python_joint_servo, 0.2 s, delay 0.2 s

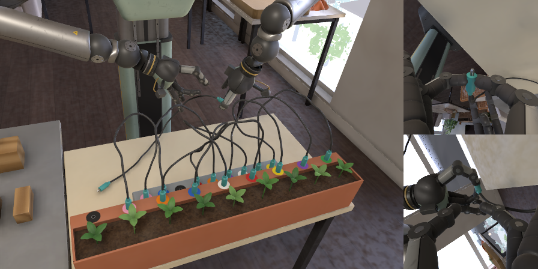R joints 80 50 -115 134 -1 -17 -97, 397 52 200, 25 86 -44, -38 -33 -86, 27, tips 0 -24 145, 23 101 131, 0 21 146, -23 101 131. L joints 89 43 -100 110 -71 18 -62, 415 130 135, -29 -29 -91, 77 -64 -4, 6, tips 0 14 128, 23 -89 140, 0 -10 130, -23 -84 143. Torso joints 751. Base. Camera 1162 -278 711, -70 32 -64, 36 93 7
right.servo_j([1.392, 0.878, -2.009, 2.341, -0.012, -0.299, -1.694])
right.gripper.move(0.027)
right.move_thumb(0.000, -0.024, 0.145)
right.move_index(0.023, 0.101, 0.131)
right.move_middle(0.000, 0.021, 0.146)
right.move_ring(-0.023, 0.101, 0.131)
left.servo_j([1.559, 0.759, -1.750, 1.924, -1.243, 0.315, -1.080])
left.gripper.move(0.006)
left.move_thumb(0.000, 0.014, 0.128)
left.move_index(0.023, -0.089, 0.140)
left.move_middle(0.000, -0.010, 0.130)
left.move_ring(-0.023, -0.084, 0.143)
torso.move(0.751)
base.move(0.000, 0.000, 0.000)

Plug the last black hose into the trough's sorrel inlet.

right.servo_j([1.373, 0.850, -2.008, 2.319, 0.000, -0.311, -1.703])
right.move_thumb(0.000, -0.023, 0.145)
right.move_index(0.023, 0.103, 0.129)
right.move_ring(-0.023, 0.103, 0.129)
left.servo_j([1.618, 0.682, -1.770, 1.854, -1.238, 0.478, -1.230])
left.gripper.move(0.000)
left.move_thumb(0.000, -0.003, 0.117)
left.move_middle(0.000, 0.017, 0.110)
left.move_ring(-0.023, -0.088, 0.140)
torso.move(0.752)
